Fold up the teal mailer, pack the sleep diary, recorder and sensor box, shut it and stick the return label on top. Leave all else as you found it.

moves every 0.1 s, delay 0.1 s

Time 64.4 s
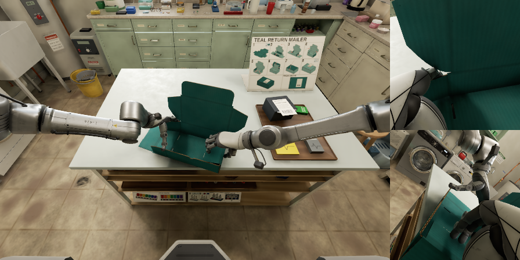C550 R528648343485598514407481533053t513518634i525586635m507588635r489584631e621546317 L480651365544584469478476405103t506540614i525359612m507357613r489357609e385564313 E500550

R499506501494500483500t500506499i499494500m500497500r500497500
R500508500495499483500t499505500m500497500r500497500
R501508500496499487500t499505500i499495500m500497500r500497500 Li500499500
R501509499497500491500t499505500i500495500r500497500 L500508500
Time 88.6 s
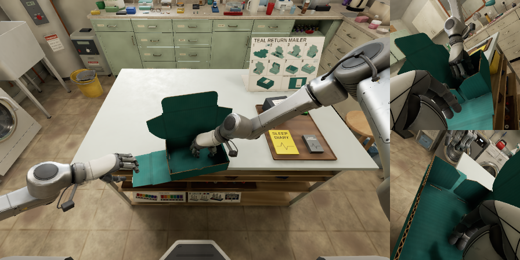C550 R513658347502600506401501514034t514526634i525575635m506576635r489577631e598548331 L439647317537591519421542456040t514477634i525421636m506421636r489421631e354585232 E500550

L469540483513512476500
Ri501521502 L485550488514500470500
L500560493513490472500
Ri502521502 L512555500510488479500
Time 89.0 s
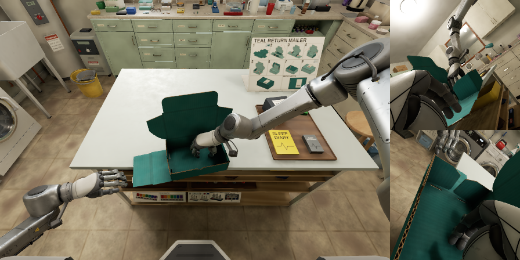C550 R514658347502600506401501514034t514526634i524575635m506576635r489577631e599548331 L431666312568566533441576472040t514477634i525421636m506421636r489421631e375615216 E500550

L520533506505492490500
Ri502521502 L522511511
L522501513500499501500
L518494511500501500500t500502500i500498500m500497500r500498500
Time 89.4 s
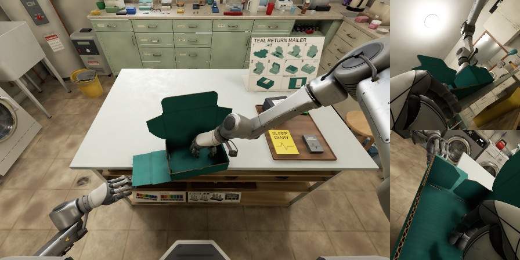C550 R513658347502600506401501514034t514526634i525575635m506576635r489577631e598548331 L439674316571557541450582471039t514477634i525421636m506422636r489421631e386625218 E500550

L509478506500503500500
Ri501522502 L502464503499505502500t500502500m500497500r500498500
L500458501498507504500t500503500i500498500m500495499r500497500
L504458503498507505500r500498500
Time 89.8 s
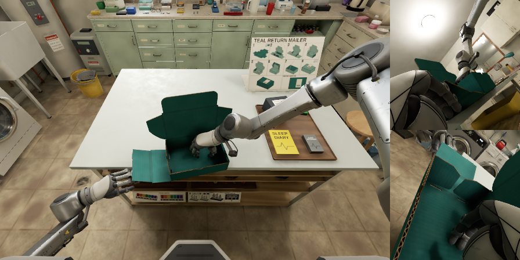C550 R514658347502600506401501514034t514526634i525575635m506576635r489577631e598548331 L442662317572560535446580474044t514479634i525419636m506419635r489418631e379620219 E500550

L510458504498507506500t499504500i500496500m501493500r500496500e475477512
L515460507498507506500t500502500i500498500m501496500r500498500e477478518
L519464512499507506500t499504500i500496500m501494500r500496500e481482526
Ri502523501 L522469516500507505500t500502500i500498500m500496500r500498500
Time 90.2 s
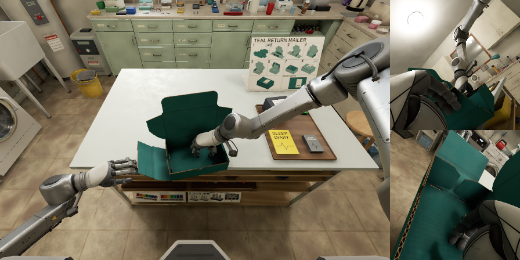C550 R514658347502600506401501514034t514526634i525576636m506576635r489577631e598548331 L447645320569567526436574477052t513483634i525415636m507413635r488414631e369610227 E500550

L526473519501507504500t499504500i500496500m500494500r500496500
L529478520502505503500t500502500i500498500m499496501r500498500
L533484518502503501500t500503500i500497500m499496501r500498500
L536490516502502500500t500502500r500498500
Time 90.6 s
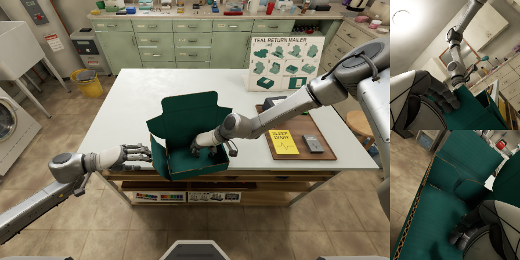C550 R514658347502600506401501514034t514526634i525576635m506576635r489577631e598548331 L459636327568570522432571484060t513486634i525412636m507408635r488411631e367608242 E500550

L538496515
L537503514501500501500t500503500i500497500m500497500r500497500
L535512510500500504500m500499500
L531519507499500510500m500501500
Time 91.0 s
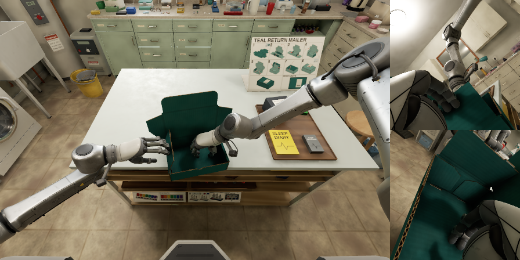C550 R514658347502600506401501514034t514526634i525576635m506576635r489577631e598548331 L475637333566572522430570485064t512489634i525411636m506406636r488408631e372612254 E500550

L525522505496500519500i500496500
L517519503495500526500t500497500i500501500m500502500r500503500e487446568
L509513502495500529500t500498500i500501500m500501500e491431576
L505508501494500528500t500491500i500505500m500503500r500505500e503428577
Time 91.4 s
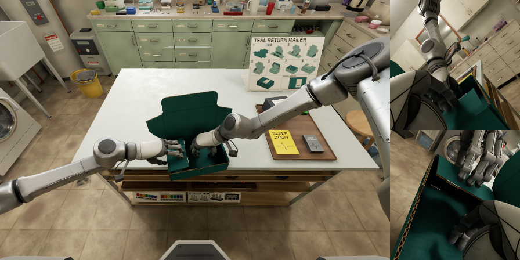C550 R514658347502600506401501514034t514526634i525576635m506576635r489577631e598548331 L482646334540590517411542482063t512488634i525409636m506408636r488410631e369594279 E500550

L503506502493500529500t500493500e516433574
L501506503493500529500t500493500i500505500m500503500r500503500
Ri501522502 L500506503495500526500t500495499i500505499m500504499r500505500
L499507502496500521500t500495499i500505499m500504499r500505500
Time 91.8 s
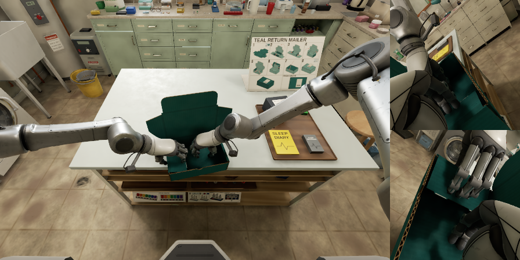C550 R513658347502600506401501514035t514526634i525576635m506576635r489577631e598548330 L481649334503599510402505480051t514480634i525413635m506412635r488415631e377575303 E500550

L498508501497500514500t500496500i500506500m500504500r500505500
L497508501498500509500t500497500m500503500
L496508500498500507500t500497500i499505500m500503500r500503500
L496507499499500506500t500496499i499505500m500504500r500504500
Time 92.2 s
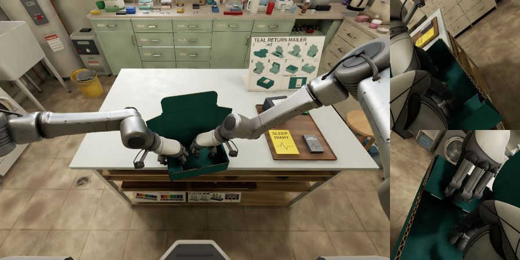C550 R513658347502600506401501514035t514526634i525576636m506576635r489577631e598548330 L480652334488599506403489480042t514476634i525418635m506416635r488420631e382574309 E500550

L495507499499500504500t500496499
L494507499t500497500i500504500m500503500r500503500
L492507499500500502500t500497500i500504500m500503500r500503500
L493506499t500498500
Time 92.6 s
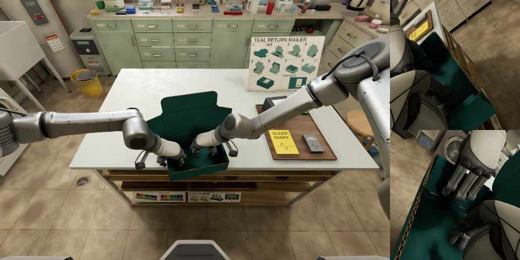C550 R513658347502600506401501514035t514526634i525576636m506576635r489577631e598548330 L478655334484599505403485480035t515472633i524421635m506420635r489424631e383575309 E500550

Lt500498500i500505500m500502500r500501500e500498501
Ri501520501 L496503500t499498500
L497502500t499499500r500501500
Ri501518500 Lt499499500
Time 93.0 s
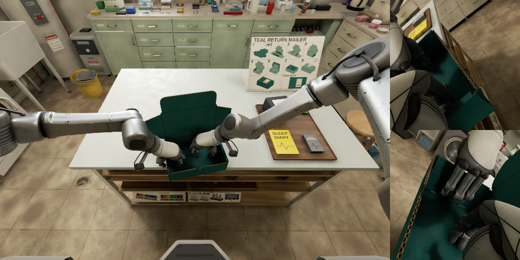C550 R513658347502600506401501514036t514526634i525579636m506576635r489577631e598548330 L477655334483598506403485480032t515470633i525421636m506421635r489424631e382574309 E500550

Lt499500500m500502500
Ri501517501 L497502500500500499500t499500500
Ri501516502 L496501499501500494500t499500500
Ri501515502 L495500499502500489500t499500500i500504499
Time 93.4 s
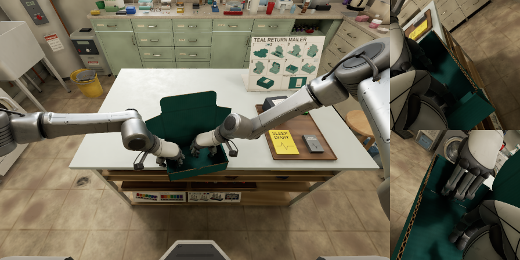C550 R513658347502600506401501514036t514526634i525579635m506576635r489577631e598548330 L477655334487599506403488480032t515470633i525421636m506422635r489425631e381574307 E500550

L495500499502500486500t499500500
Ri501515502 L495499499503500485500t500497499i500506499m500504499
Ri501515502 L496499499503500485500t500496499i500507499
Ri501515502 L496498499503500485500t500496499r500502500
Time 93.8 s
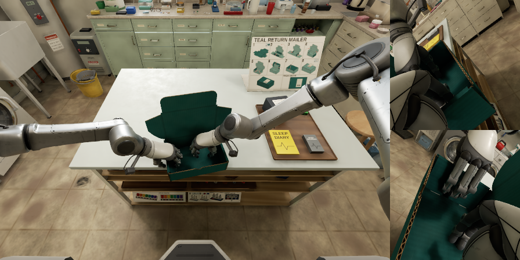C550 R513658347502600506401501514035t514526634i525578636m506576635r489577631e598548330 L477655333507599510402509480028t516468633i525423635m506423635r488425631e374577298 E500550

L496499499503499485500t500496499i499507499m500503499
Ri501514501 L496499500503499486500t500495499i499507499m500503500
L497500501503499491500t500495499i499507499m500504500r500502499
L499501501501500498500t500495499i499508498m500504499r500503499e499504496
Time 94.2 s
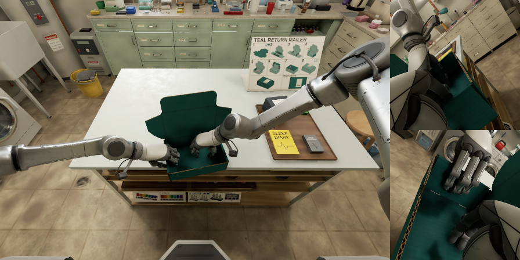C550 R513658347502600506401501514035t514526634i525578635m506576635r489577631e598548330 L477654333524596513406527480021t517463632i525426635m506425635r489426631e369585287 E500550

Ri501513502 L502502501499500507500t500494499i499509498m500505499e507478524
L503504501497500513500t500493498i499509498r500502500
L502505501496500517500t500491497i499509498e520465543
Ri501513502 L502507501496500519500t500489497i499510498m500504499e523476538
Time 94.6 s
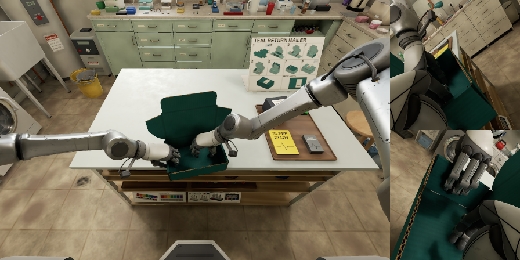C550 R513658347502600506401501514035t514526634i525578635m506576635r489577631e598548331 L477655334510599511403512480019t517463632i524427635m506427635r488427631e374574300 E500550

L501509501496500519500t500488496m500505499r500502500e525487532
Ri501512502 L501510501496500519500t500486496i500511498
L500512501496500519500t501485495i499512497
Ri501511502 L499513501496500518500t501484495i499513497m500507499r500503499
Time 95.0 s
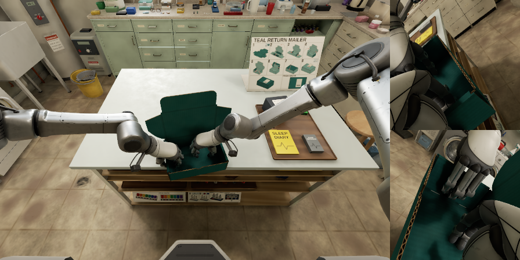C550 R513658348502600506401501514035t514526634i525578636m506576635r489577631e598548331 L478656334486599506403487480022t516465633i525427635m506426635r489429631e383569312 E500550

L498512501497500512500t501482494i499514497m500507498
Ri501510502 Lt502479493i499514497
L494511500499500503500t502477492m500507498r500502500
Ri501509502 Lt502476491i499514496m500507498
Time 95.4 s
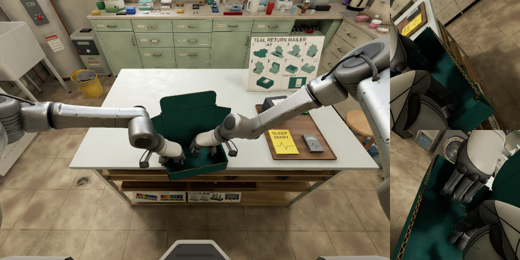C550 R513658348502600506401501514035t514526634i525578636m506576635r489577631e598548331 L478656334477597504404478480023t516467633i524429634m506427634r488431630e387569316 E500550

Lt502475491
Ri501509501 Lt502474490i499515496m500508498r500502500
Ri501509501 Lt502474490r500502500
Lt502474490r500502500
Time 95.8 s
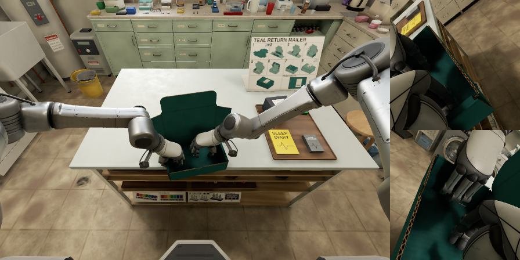C550 R513658348502600506401501514035t514526634i525577636m506576635r489577631e598548331 L478656334476597504405478480017t516465632i524432633m506431633r489433631e388569316 E500550

L496509500t502475491r500502500
Ri501509502 Lt502476491r500502500
Lt502476491r500502499
Ri501508502 Lt502477491
